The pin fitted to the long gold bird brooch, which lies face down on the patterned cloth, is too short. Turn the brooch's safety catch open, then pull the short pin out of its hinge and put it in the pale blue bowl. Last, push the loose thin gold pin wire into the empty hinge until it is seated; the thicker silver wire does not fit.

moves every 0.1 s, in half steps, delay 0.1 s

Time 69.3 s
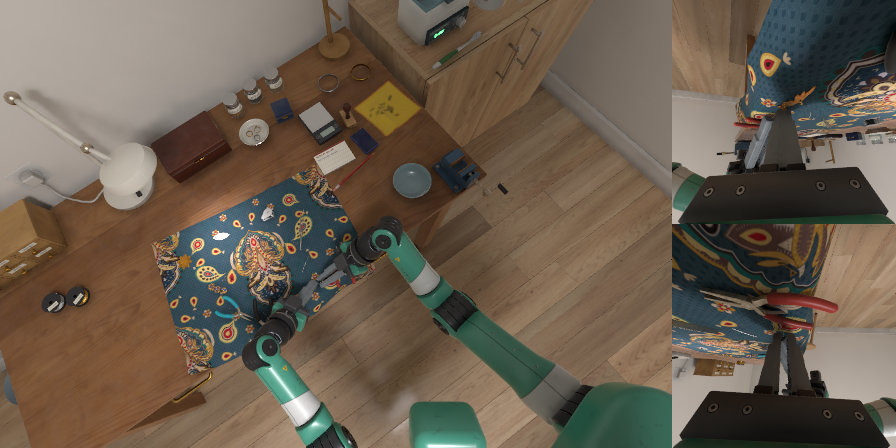C571 R467733285434568469542500409008e546711264 L462734285531568566409500542000e479699197

L500496500
hold
hold
hold
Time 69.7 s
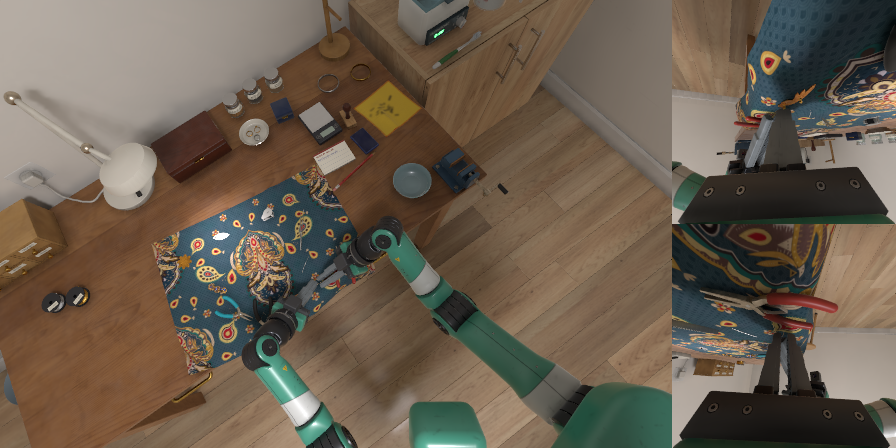C571 R467733285434568469542500409008e546711264 L462733285531568566409500542000e479699197

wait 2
L500500498
hold
L500502498
L500502498
hold
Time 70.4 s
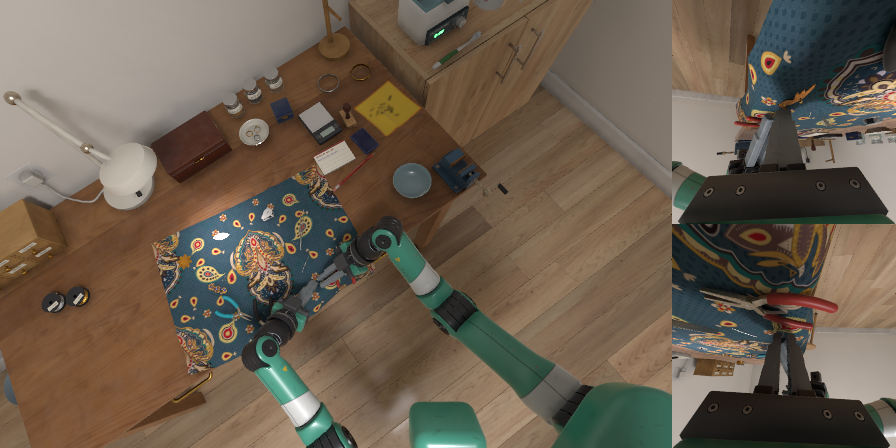C571 R467733285434568469542500409008e546711264 L462733285531568566409500542000e479699197

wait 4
L500502500
L500504500
L500506500
hold
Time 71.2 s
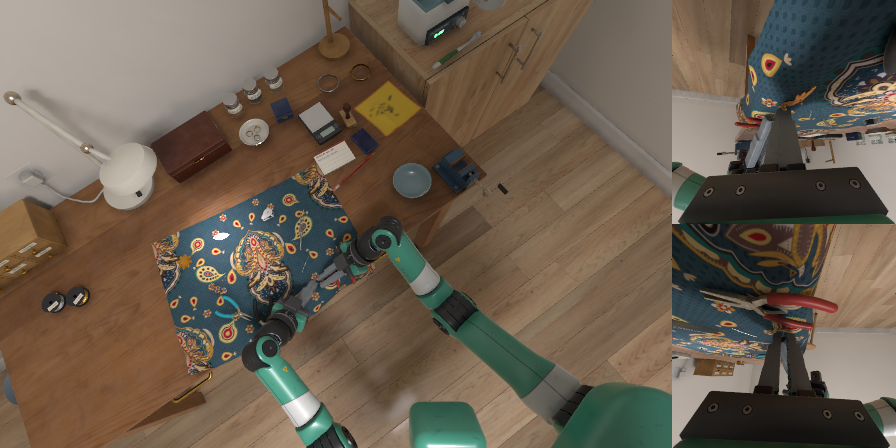C571 R467733285434568469542500409008e546711264 L462733285531568566409500542000e479699196

L500504500
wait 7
L502502500
L502500500
hold
hold
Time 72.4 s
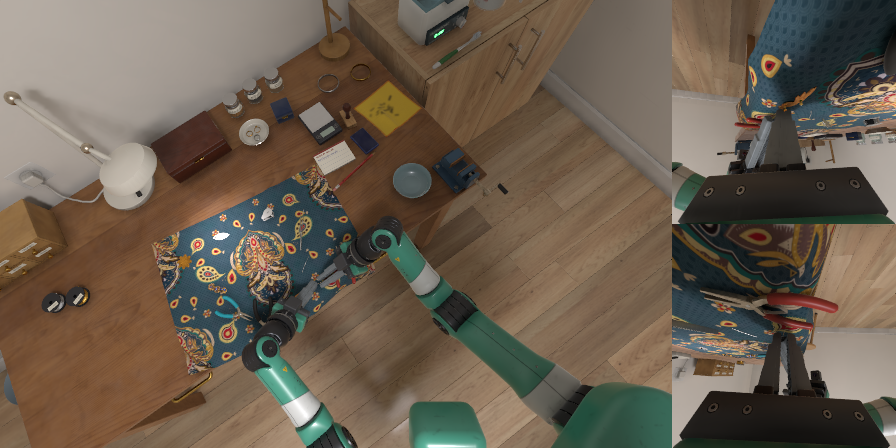C571 R467733285434568469542500409008e546711264 L462734285531568566409500542000e479700196

L502500502
L504500502
hold
L504500502
hold
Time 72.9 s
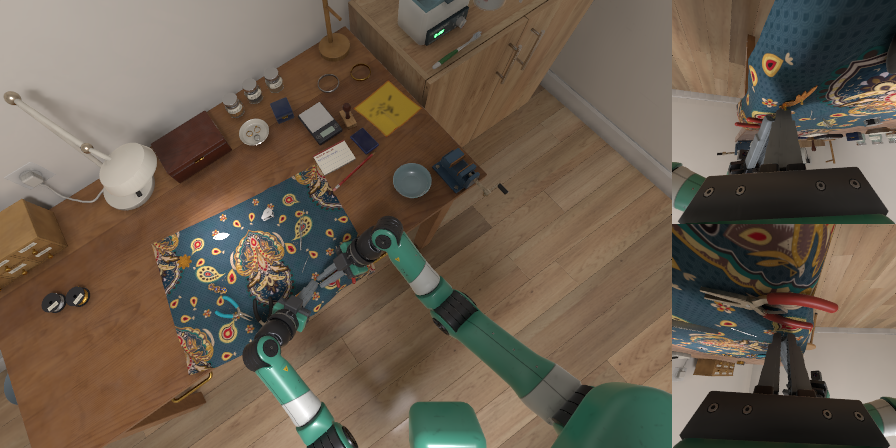C571 R467733285434568469542500409008e546711264 L463734285531568566409500542000e479700196

hold
hold
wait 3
R504500502
R508502506
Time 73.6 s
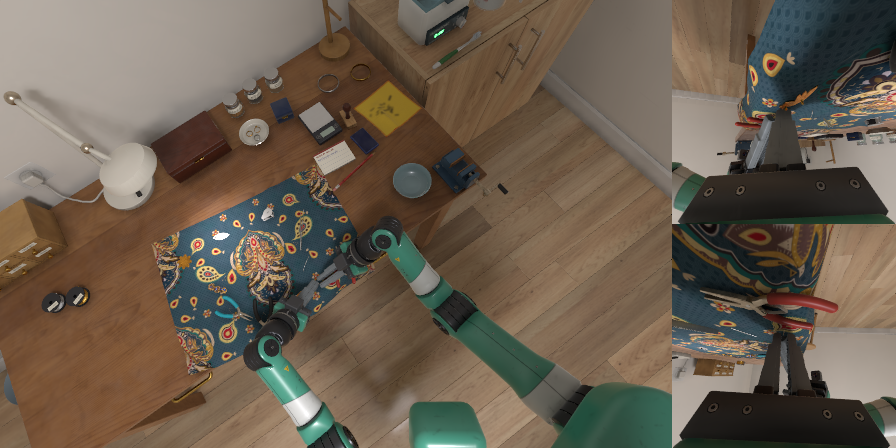C571 R467733285434568469542500409008e546711264 L463734285531568566409500542000e479700197

R512502507
R514502507
R512502505
R510502505
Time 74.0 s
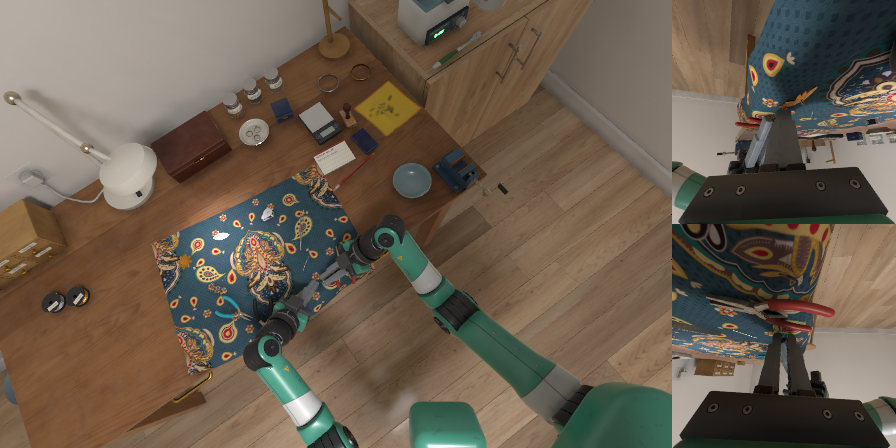C571 R469733286434568469542500409008e547712264 L463734285531568566409500542000e479700197

R508502504
hold
R504500502
hold
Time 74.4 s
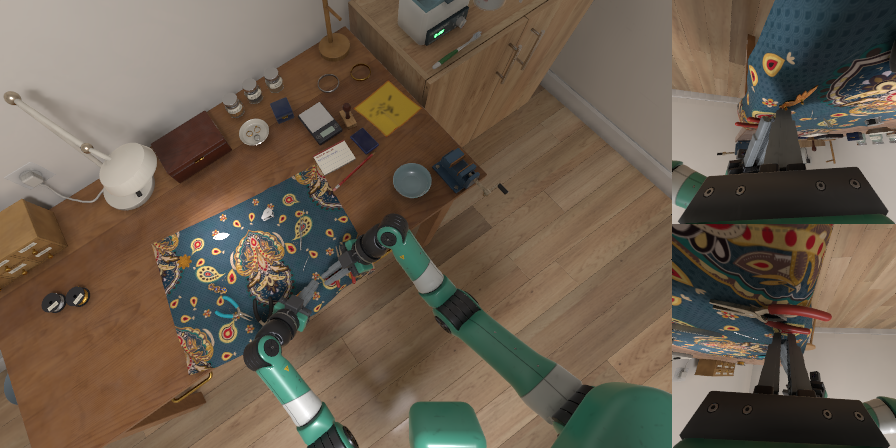C571 R470733287434568469542500409008e547712264 L463734285531568566409500542000e479700197

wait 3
R500502500
R498504500
hold
R498506498
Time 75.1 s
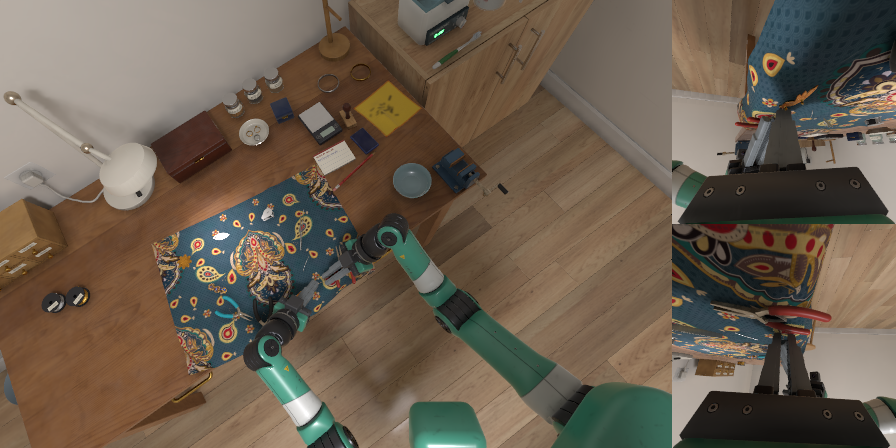C571 R470733287434568469542500409008e548712265 L463734285531568566409500542000e479700197

hold
R500504498500500500497
hold
hold
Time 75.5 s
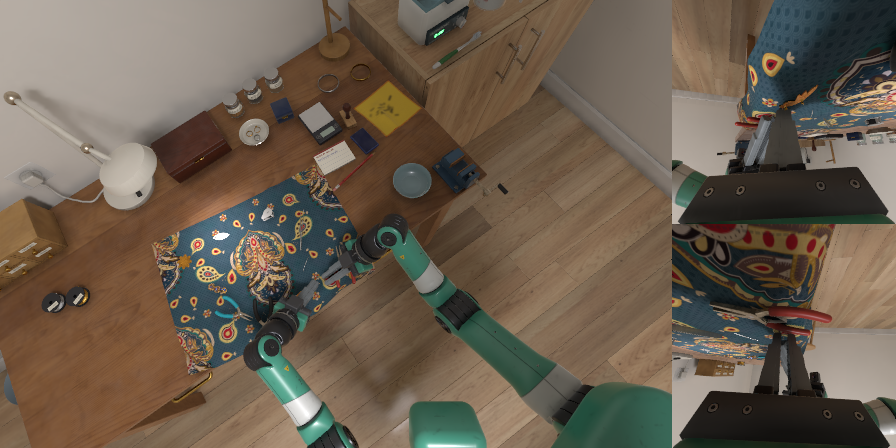C571 R470733287433568469542500409004e548712264 L463733285531568566409500542000e479700197

R500504500500500498508 L502500500
L504500502
hold
L506500502
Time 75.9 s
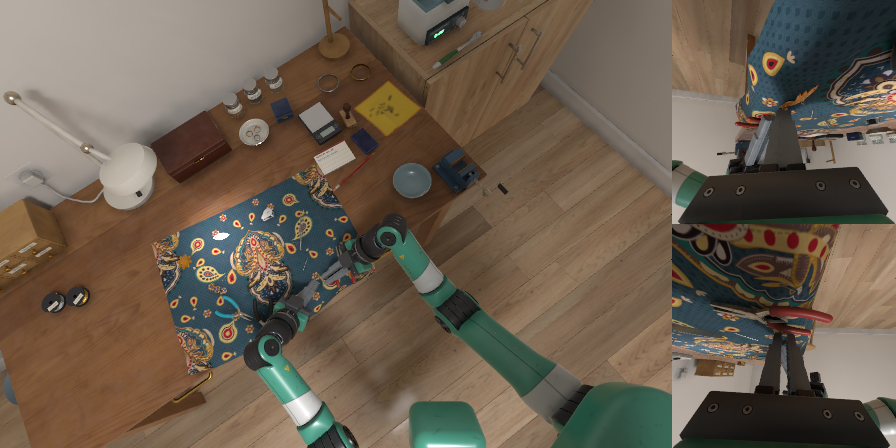C571 R470733287434568469542500409007e547712264 L463733285531568566409500542000e479700197

hold
L504500502
hold
hold
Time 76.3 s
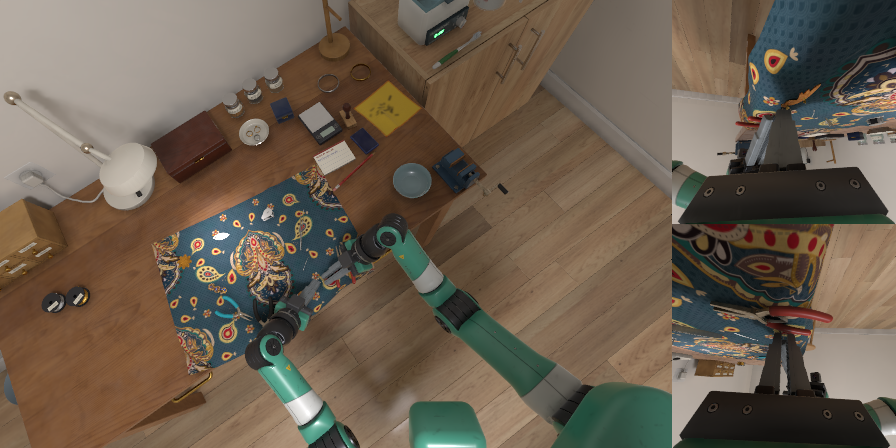C571 R470733287434568469542500409007e547712264 L464733285531568566409500542000e480700197

hold
hold
hold
hold
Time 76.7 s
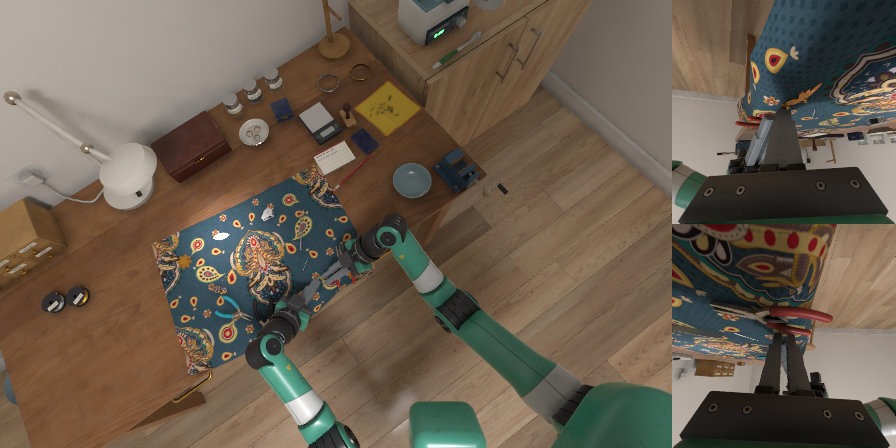C571 R470733287434568469542500409007e547712264 L464733286531568566409500542000e480700197

hold
hold
hold
hold
L502500500
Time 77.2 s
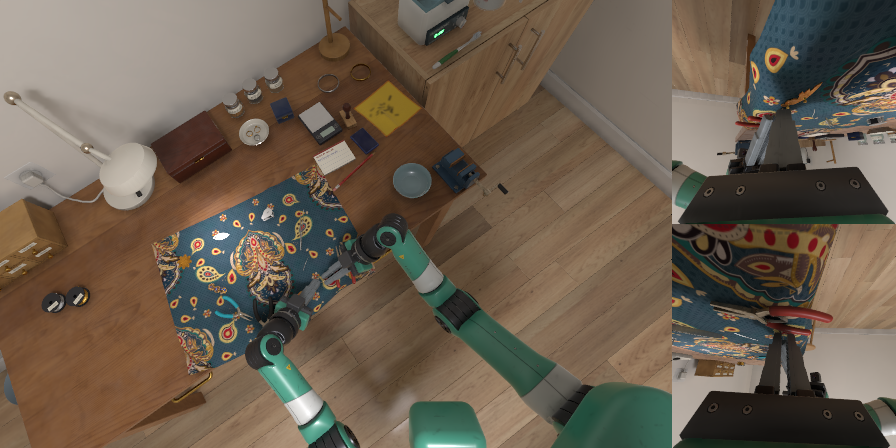C571 R470733287434568469542500409007e547712264 L464733286531568566409500542000e480700197

hold
L504500500
L504500500
L504500502
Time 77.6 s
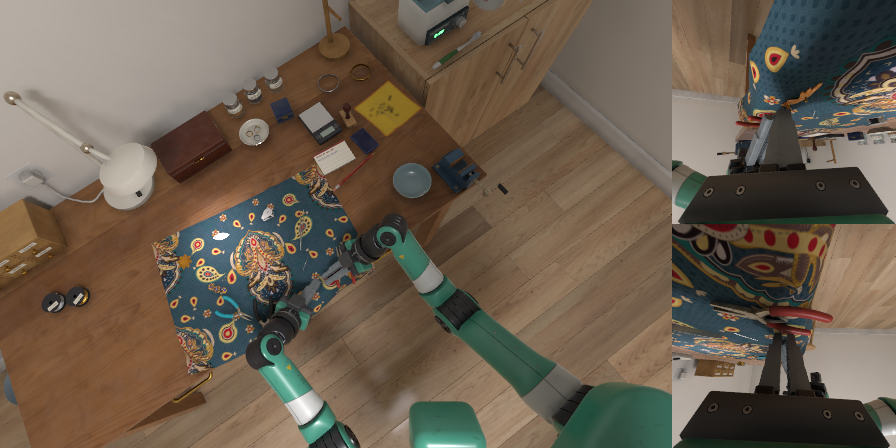C571 R470733287434568469542500409007e547712264 L464733286531568566409500542000e480700197

L504502502
L504502502
L504500500
hold
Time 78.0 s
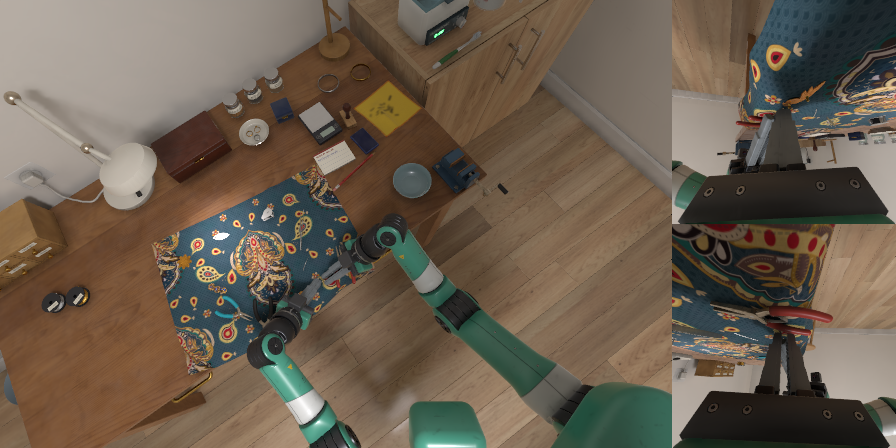C571 R470733287434568469542500409007e547712264 L465733286531568566409500542000e480700197

hold
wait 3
L498500498
L494498498
L492498496
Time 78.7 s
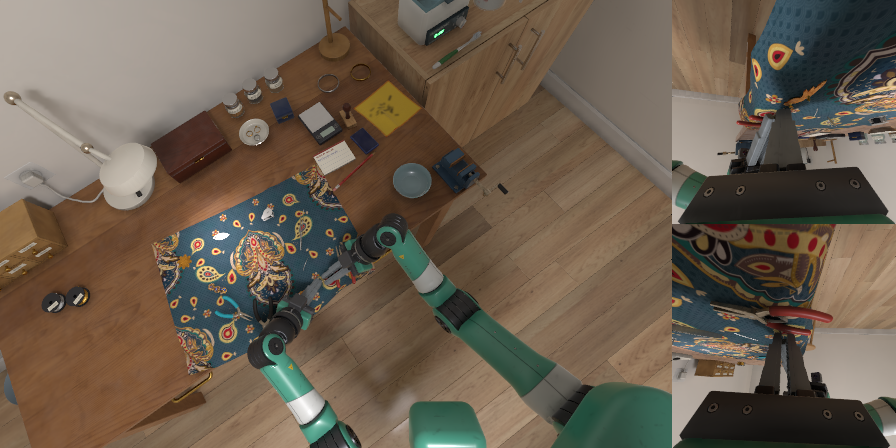C571 R470733287434568469542500409007e547712264 L465733286531568566409500542000e480701197

hold
L494500498
L496500498
hold
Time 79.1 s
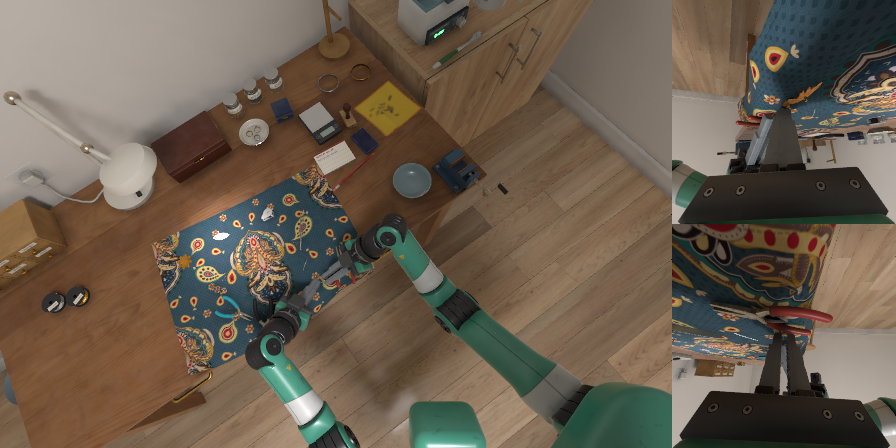C571 R470733287434568469542500409007e547712264 L464733286531568566409500542000e480700197

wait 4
L500502500
L502504500
hold
L502504500
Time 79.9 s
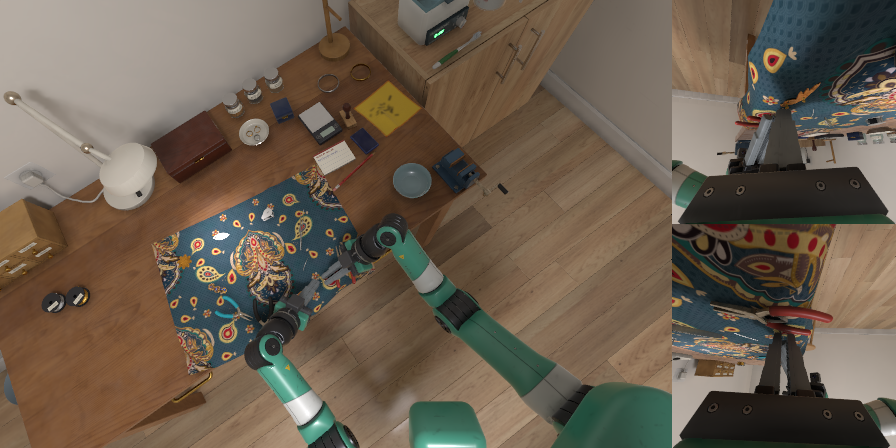C571 R470733287434568469542500409007e547712264 L464733286531568566409500542000e480700197

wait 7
L502500500
hold
L504500500
L504500502
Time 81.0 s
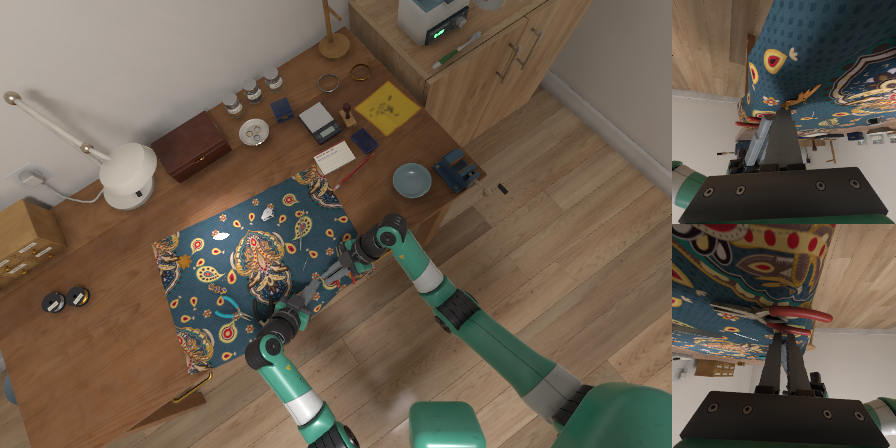C571 R470733287434568469542500409007e547712264 L464734286531568566409500542000e480700197

L504500502
L504500502
hold
L504502500
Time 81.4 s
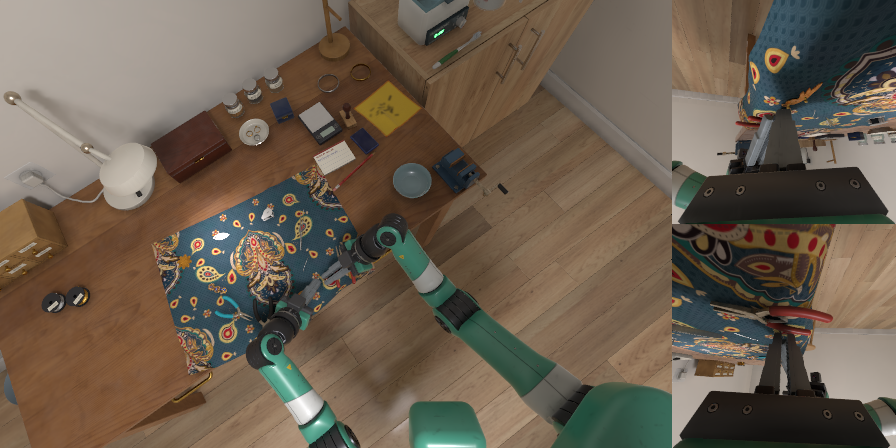C571 R470733287434568469542500409007e547712264 L464734286531568566409500542000e480700197

hold
hold
hold
hold
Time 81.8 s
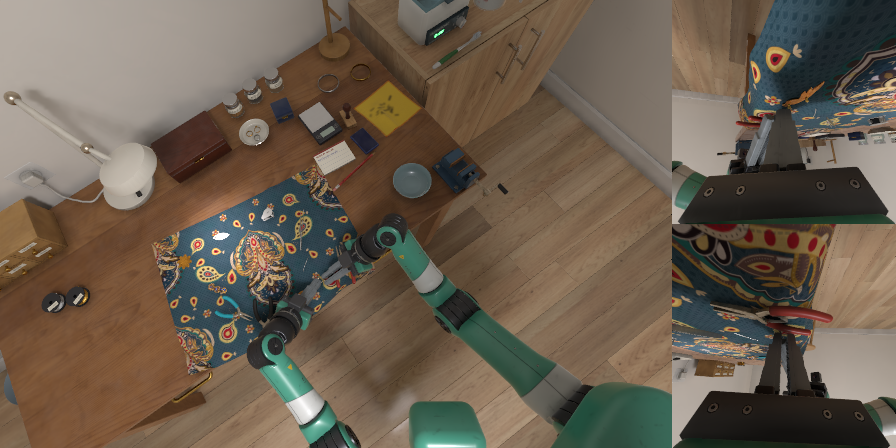C571 R470733287434568469542500409007e547712264 L465734286531568566409500542000e480701197

hold
R500502498
L500504500
R500500498
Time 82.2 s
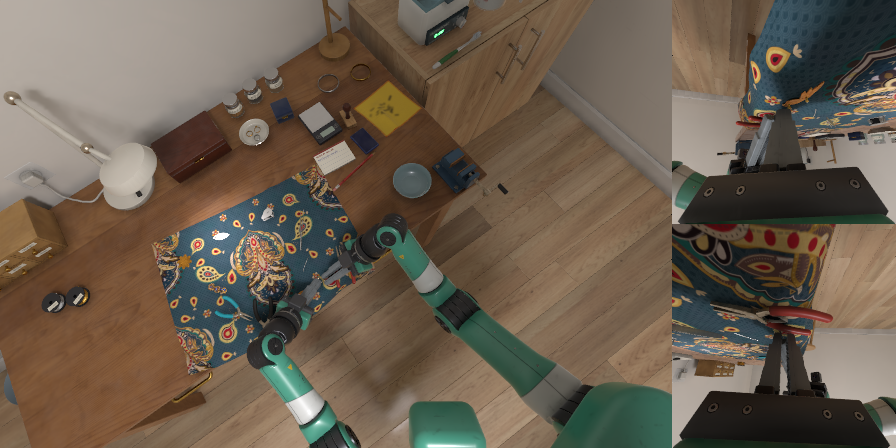C571 R470733287434568469542500409007e547712264 L465734286531568566409500542000e480701197

hold
R500498498500502500500
R498500498500504500500
R498500498
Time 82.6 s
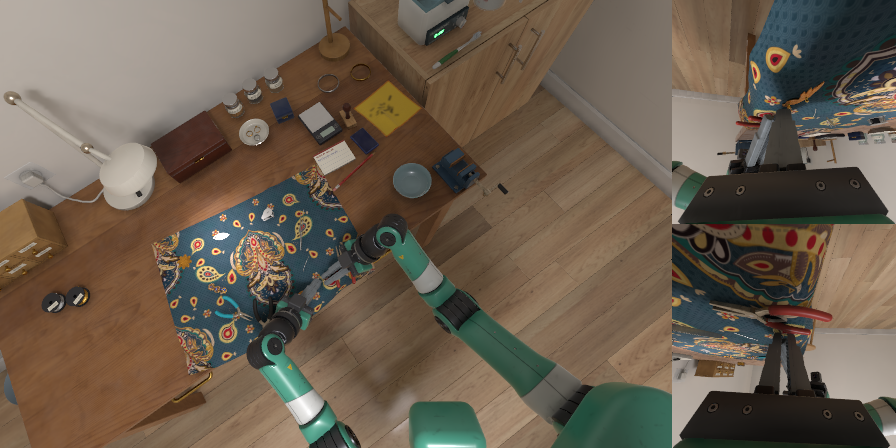C571 R469733287434569470542500409007e547712264 L465734286531568566409500542000e480701197

R498500498500504500500
hold
R498502500
R500504500
